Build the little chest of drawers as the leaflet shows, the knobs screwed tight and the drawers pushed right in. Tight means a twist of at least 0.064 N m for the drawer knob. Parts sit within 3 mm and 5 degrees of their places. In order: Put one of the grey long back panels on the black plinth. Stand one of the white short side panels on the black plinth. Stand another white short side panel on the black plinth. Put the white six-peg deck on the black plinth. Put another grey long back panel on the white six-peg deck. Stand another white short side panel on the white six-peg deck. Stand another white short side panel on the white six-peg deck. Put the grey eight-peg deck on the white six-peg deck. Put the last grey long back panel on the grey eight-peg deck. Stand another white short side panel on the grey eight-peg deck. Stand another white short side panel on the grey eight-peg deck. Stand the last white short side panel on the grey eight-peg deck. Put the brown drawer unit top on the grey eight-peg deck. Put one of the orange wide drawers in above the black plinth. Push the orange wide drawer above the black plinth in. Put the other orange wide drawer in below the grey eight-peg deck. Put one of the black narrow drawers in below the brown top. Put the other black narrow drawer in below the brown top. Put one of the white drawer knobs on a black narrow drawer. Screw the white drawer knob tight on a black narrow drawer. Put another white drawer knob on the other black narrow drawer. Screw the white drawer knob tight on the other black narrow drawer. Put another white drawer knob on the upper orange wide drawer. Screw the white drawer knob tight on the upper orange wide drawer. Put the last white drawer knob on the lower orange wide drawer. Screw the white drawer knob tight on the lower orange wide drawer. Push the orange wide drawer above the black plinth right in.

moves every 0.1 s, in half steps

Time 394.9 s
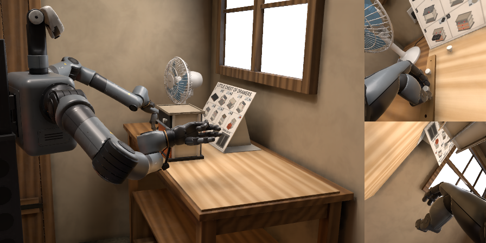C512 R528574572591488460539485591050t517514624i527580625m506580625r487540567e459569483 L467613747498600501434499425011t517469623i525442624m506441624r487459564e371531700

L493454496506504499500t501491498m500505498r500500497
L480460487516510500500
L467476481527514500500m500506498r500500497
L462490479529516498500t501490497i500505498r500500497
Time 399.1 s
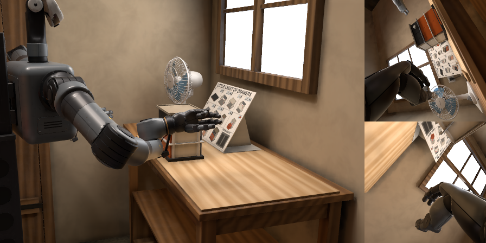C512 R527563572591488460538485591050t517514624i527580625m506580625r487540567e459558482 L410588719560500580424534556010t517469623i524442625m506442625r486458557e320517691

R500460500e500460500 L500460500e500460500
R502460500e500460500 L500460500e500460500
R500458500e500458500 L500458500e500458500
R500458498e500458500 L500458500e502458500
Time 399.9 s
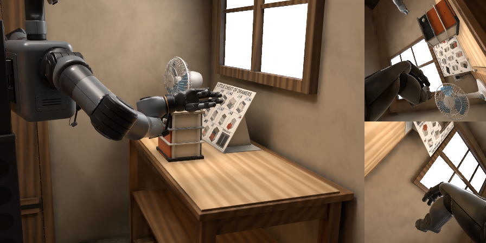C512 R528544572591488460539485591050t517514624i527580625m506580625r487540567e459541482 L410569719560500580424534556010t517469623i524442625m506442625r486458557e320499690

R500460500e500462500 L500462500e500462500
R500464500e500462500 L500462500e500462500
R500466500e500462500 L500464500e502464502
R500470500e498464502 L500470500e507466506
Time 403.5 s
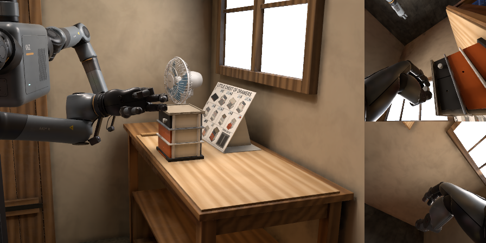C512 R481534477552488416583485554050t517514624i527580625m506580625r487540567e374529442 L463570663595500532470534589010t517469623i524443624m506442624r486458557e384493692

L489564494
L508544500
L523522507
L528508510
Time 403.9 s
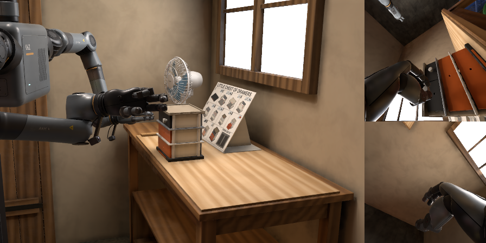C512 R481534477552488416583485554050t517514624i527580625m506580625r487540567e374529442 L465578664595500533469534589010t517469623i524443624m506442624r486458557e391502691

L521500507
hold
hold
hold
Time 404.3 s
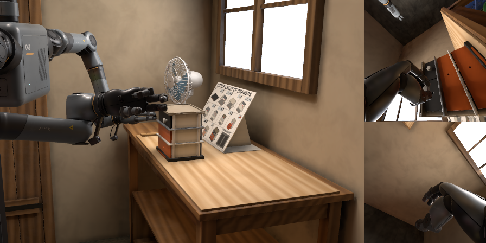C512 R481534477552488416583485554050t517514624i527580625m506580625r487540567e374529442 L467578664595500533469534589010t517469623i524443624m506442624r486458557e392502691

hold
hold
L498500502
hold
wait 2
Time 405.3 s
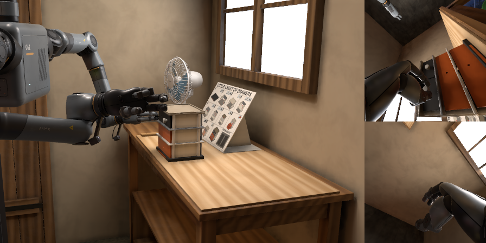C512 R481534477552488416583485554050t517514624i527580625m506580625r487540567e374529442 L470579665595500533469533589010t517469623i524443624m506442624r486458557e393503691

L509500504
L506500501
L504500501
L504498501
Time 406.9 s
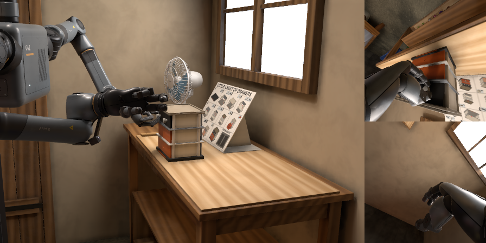C512 R481534477552488416583485554050t517514624i527580625m506580625r487540567e374529442 L472578667595499532483414548010t517469624i524443624m506443624r486458557e379487692

L500498500563500522500e525502497
L500498500567500523500
L500500502576500525500e548520496
L498502502584500529500m500507497
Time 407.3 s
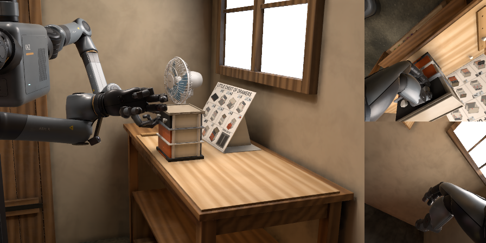C512 R481534477552488416583485554050t517514624i527580625m506580625r487540567e374529442 L472578667595500532498400506010t517469624i524443624m506443624r486458557e386489691

L498500502595498533500e581546485
L500498502605498535500
L500498498609500536500
L500496498609500534500e594566455
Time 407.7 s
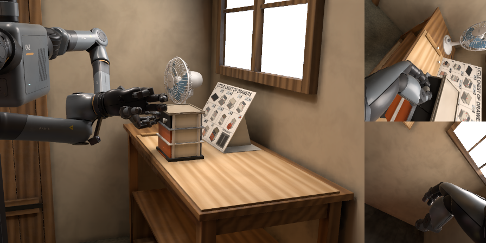C512 R481534477552488416583485554050t517514624i527580625m506580625r487540567e374529442 L472578667595502531524433430010t517469624i524443624m506443624r486458557e404499686

L500498498592498528500
L500498498567498521500
L498498498537500510500
L497498497
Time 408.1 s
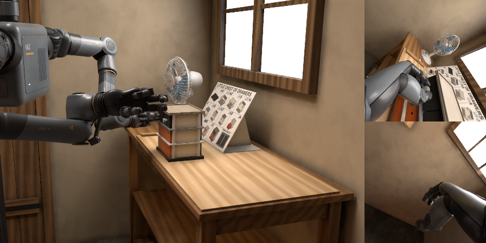C512 R481534477552488416583485554050t517514624i527580625m506580625r487540567e374529442 L472578666595502532531469410010t517469624i524443624m506443624r486458557e415507680

L494500499504498499500
L495500497
hold
L498498500
hold
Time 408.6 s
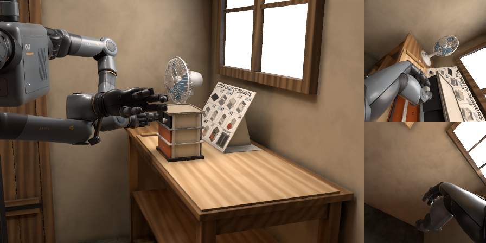C512 R481534477552488416583485554050t517514624i527580625m506580625r487540567e374529442 L471578666594501533532471410010t517469624i524443624m506443624r486458557e415508680

hold
Lt499490497i500504498m500506497
L498500500t500496499i500502499m500502499
Lt500501500i500499500m500499500
L498500498496500499500i500499500m500499500
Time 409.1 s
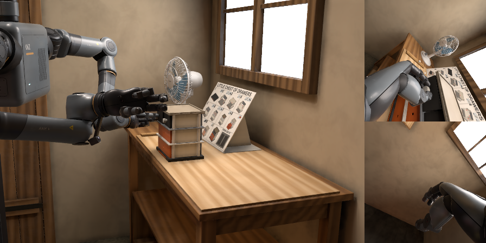C512 R481534477552488416583485554050t517514624i527580625m506580625r487540567e374529442 L470578666594501533532471410012t517470624i524442624m506442624r486458557e415508680

L493500494479498491500t500502500i500498500m500498500
L487500493459498483500t500502500i500498500m500498500
L487500495432498475500t500505500i501494500m500494500r500500501
L488500497413498469500t500503500i501493500m500493500r500501505
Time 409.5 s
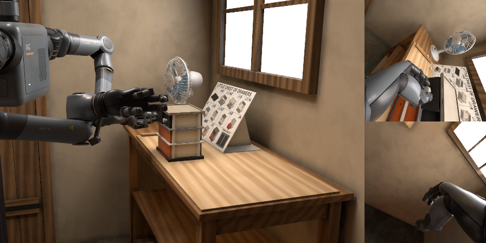C512 R481534477552488416583485554050t517514624i527580625m506580625r487540567e374529442 L469578665594500534528441424018t517473624i525439624m506438624r486458557e409505684

L492500498403500465500t500501500m500495500r500501505
L498500500399502464500t500499500r500501505
L500498500399502464500r500501505
L500498500401502464500r500501504
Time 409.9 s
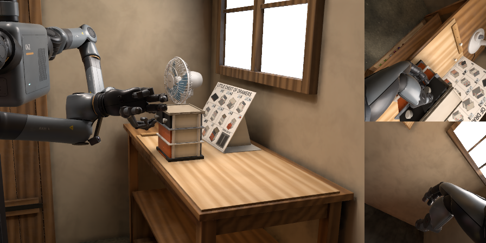C512 R481534477552488416583485554050t517514624i527580625m506580625r487540567e374529442 L468578665594499535505401485024t517474624i525433624m506433624r487459564e389494692

L500500500413502469500r500500503
L500502500424502473500
L500502500430502474500r500500501
L500504502431502477500
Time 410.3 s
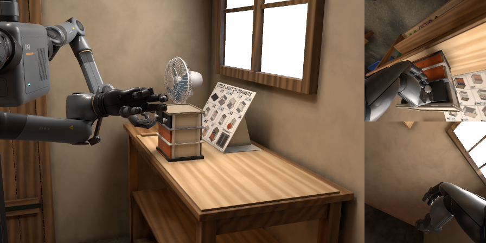C512 R481534477552488416583485554050t517514624i527580625m506580625r487540567e374529442 L468577665593498536482411543024t517474624i525433624m506433624r487459566e378488692

L500504502433504477500
L500502502432502475500
L500502500424502471500
L502502500413502469500e533532501
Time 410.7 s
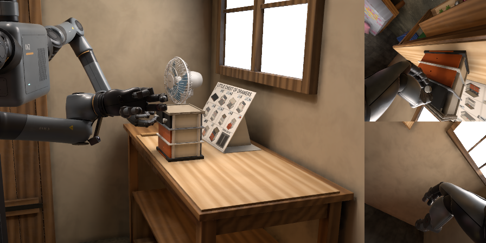C512 R481534477552488416583485554050t517514624i527580625m506580625r487540567e374529442 L468578665594499535469450581024t517474624i525433624m506433624r487460567e378489693

L502502500403502465500
L502500498401500464500
L500502498401500464500
L500500498400498462500e552584489
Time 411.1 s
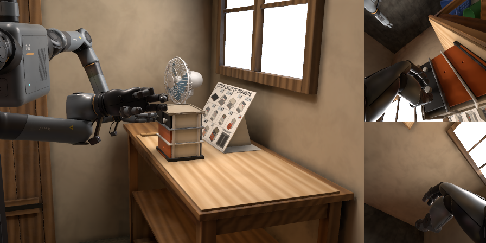C512 R481534477552488416583485554050t517514624i527580625m506580625r487540567e374529442 L468578664594500534467526591024t517474624i525433624m506433624r487460567e387502692

L500500498402498462500
L502498498402498462500
L504500501411496466500
L509500504430496472500e497566485
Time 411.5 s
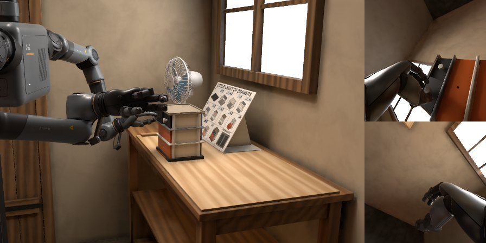C512 R481534477552488416583485554050t517514624i527580625m506580625r487540567e374529442 L468578664594500534482585549024t517474624i525433624m506433624r487460567e394519689

L513500505455498482500e488552489
L509500506479498491500e489526495
L505500503e492510498
L504500501
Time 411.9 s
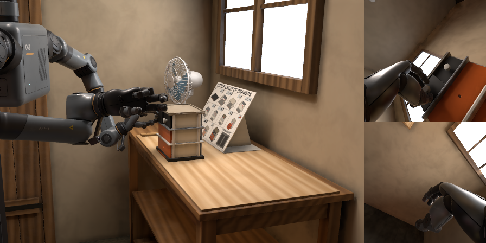C512 R481534477552488416583485554050t517514624i527580625m506580625r487540567e374529442 L470578665594499535489595530024t517474624i525433624m506433624r487460567e392526687

hold
hold
Lt500497500i500501500m500502500
Lt500494500i500504500m500505500
hold
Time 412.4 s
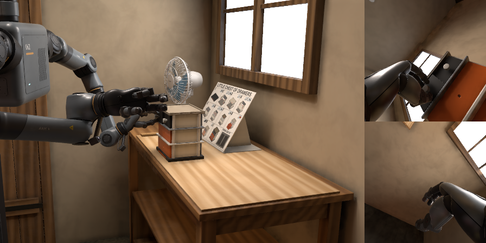C512 R481534477552488416583485554050t517514624i527580625m506580625r487540567e374529442 L470578665594499535489595530020t517472624i525435624m506435624r487460567e392526687

Lt500499500i500504500m500505500
Li500504500m500505500
Li500504500m500505500
Li500504500m500505500
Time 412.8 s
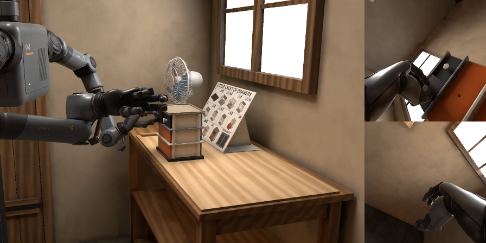C512 R481534477552488416583485554050t517514624i527580625m506580625r487540567e374529442 L470578665594499535489595530014t517471624i525440624m506442625r487460567e392526687

Li500504500m500505500
Lt500495499i500501500m500501499
Lt501490498i500501499m500502498r500500498
Lt501486496i500503498m500503497r500500497
L500500500517500506500t501488497m500504498r500500497
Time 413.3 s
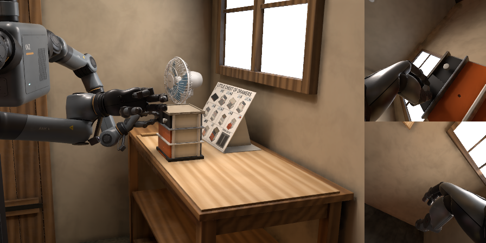C512 R481534477552488416583485554050t517514624i527580625m506580625r487540567e374529442 L470578665594499535489595530011t517469624i525440624m506442624r487460565e392526687

L502500502540500515500i500506498m500506498r500500497
L503500503566502525500r500500497
L503500503587504531500r500500497
L503502505599502536500
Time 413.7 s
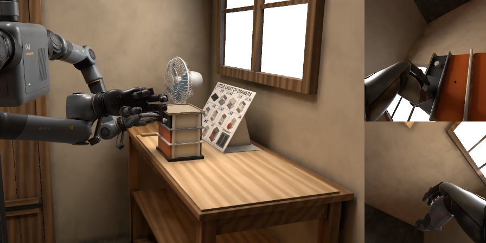C512 R481534477552488416583485554050t517514624i527580625m506580625r487540567e374529442 L471578666594499534476568569011t517469624i525440624m506443625r487460561e390515691

L503502505601502536500r500500497
L503502505601504536500
L503502505599504536500
L501500504599502536500r500499498
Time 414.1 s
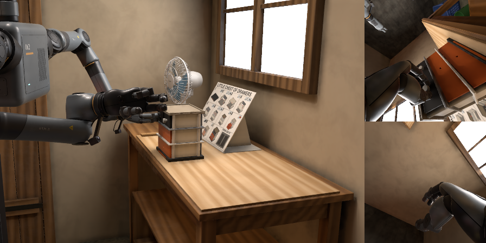C512 R481534477552488416583485554050t517514624i527580625m506580625r487540567e374529442 L472578666594499533467495594011t517469624i525441624m506443625r487460558e383497693

L502500502599500536500
L500500502587500531500
L498500500574502526500r500498499
L500498500567502523500
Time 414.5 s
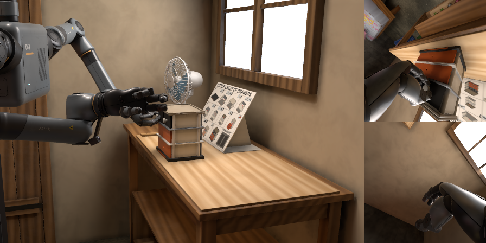C512 R481534477552488416583485553050t517514624i527580625m506580625r487540567e374529442 L472578667595499532475432569011t517469624i525441624m506443625r487458556e378489693

L500498500563500522500
L500498500561500522500
L500498500563500520500
L500500502567500521500
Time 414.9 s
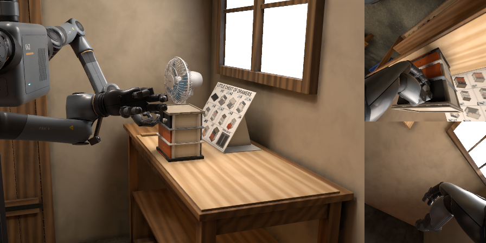C512 R481534477552488416583485554050t517514624i527580625m506580625r487540567e374529442 L472578667595499532489405530011t517469624i525441624m506443625r486457556e379490693

L500500502578500525500e548526496
L500500502591498532500
L500498500601498534500
L498498500603498535500
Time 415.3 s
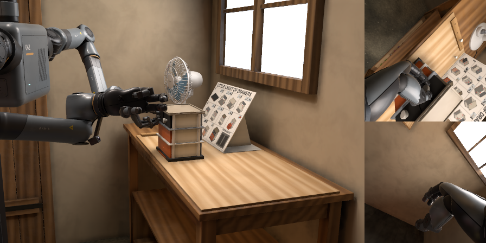C512 R481534477552488416583485554050t517514624i527580625m506580625r487540567e374529442 L472578667595501531511406467011t517469624i525441624m506443625r486457556e391497691

L500498500603498533500
L502496500602498530500e586560462
L500496498586498527500
L500496498566498518500
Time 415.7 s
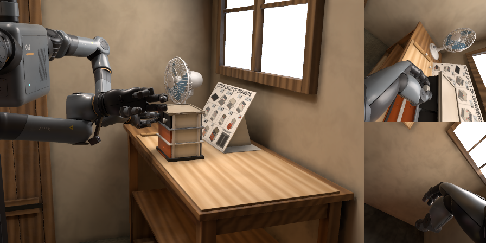C512 R481534477552488416583485554050t517514624i527580625m506580625r487540567e374529442 L472578667595501532528449419011t517469624i525441624m506443625r486457556e408509684

L500496498537500508500
L500498498514500503500
L500498500
hold
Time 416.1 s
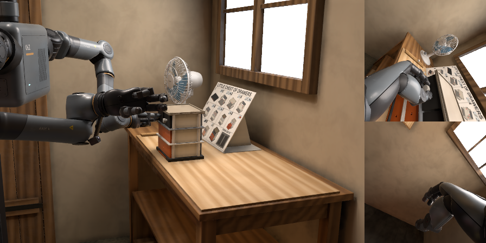C512 R481534477552488416583485554050t517514624i527580625m506580625r487540567e374529442 L472578667595501532531471409011t517469624i525441624m506443625r486457556e411512682

Lt499491498i500504499m500505498
Lt500496499i500502500m500502499
Lt500501500i500499500m500499500
Lm500499500
Lt500502500i500498500m500498500
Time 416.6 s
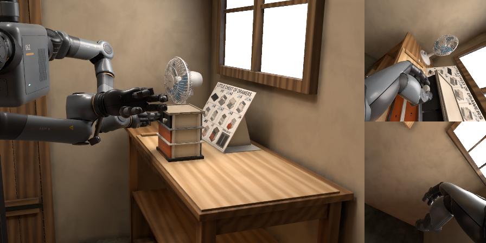C512 R481534477552488416583485554050t517514624i527580625m506580625r487540567e374529442 L472578667595501532531471410015t517471624i525439624m506441625r486457556e411512682

Lt500502500i500498500m500498500
Lt500504500i500496500m500495500
Lt500503500i500496500m500491499r500501505
Lt500501500i500496500m500491499r500503506
Lm500496500r500503507
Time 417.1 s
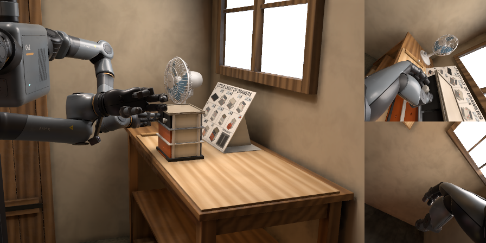C512 R481534477552488416583485554050t517514624i527580625m506580625r487540567e374529442 L472578667595501532531471410024t517474624i525434624m506433624r487458560e411512682

Lr500501505
Lm500502500r500500504
L498500500498500500500m500501500
L492500498483500494500
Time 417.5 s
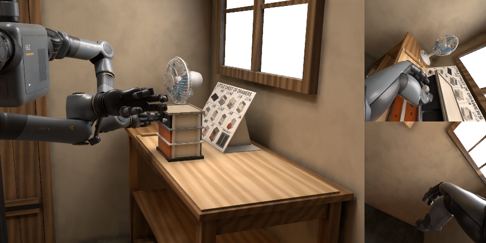C512 R481534477552488416583485554050t517514624i527580625m506580625r487540567e374529442 L472578667595501532531471410025t517474624i525433624m506433624r487460566e411512682

L487500495462500486500r500500501
L484500497435500478500
L488500497412500471500
L494500501401500466500
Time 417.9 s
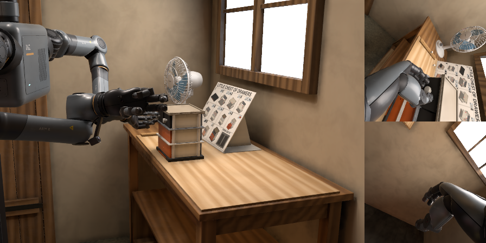C512 R481534477552488416583485554050t517514624i527580625m506580625r487540567e374529442 L470578666595500533523430433025t517474624i525433624m506433625r487460567e401505688

L496500499399500466500
L498500500399500466500
L502500500399502466500
L500500500408504470500
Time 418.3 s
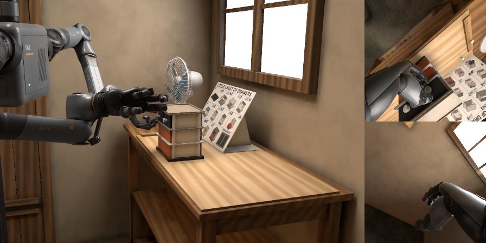C512 R481534477552488416583485554050t517514624i527580625m506580625r487540567e374529442 L469578666594498533502400491025t517474624i525433624m506433625r487460567e383493693

L498502500424504475500
L498502502431502479500
L500502502435502480500
L500504502437502480500
